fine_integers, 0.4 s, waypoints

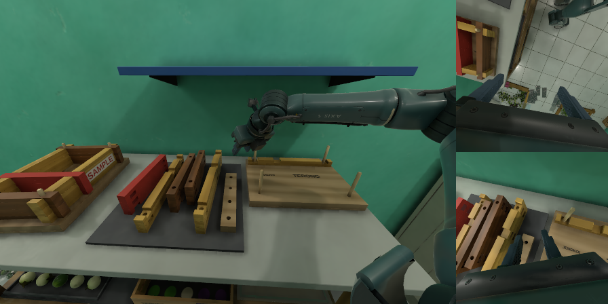R 540 -266 993, 61 5 -79, 7 -100 0, 38. L 400 422 1156, 0 -1 -100, -94 34 0, 110. Base. Camera 113 -36 1240, 81 -34 -47, -39 -92 0
54026,-26556,99255,-29472,-1062,-10080,3849,40042,42193,115599,18060,-25665,92,11000,0,0,0

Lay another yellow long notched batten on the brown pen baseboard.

53447,-17410,99083,-30619,6142,-8977,3849,40059,42216,115581,18059,-25660,108,11000,-2,7,1
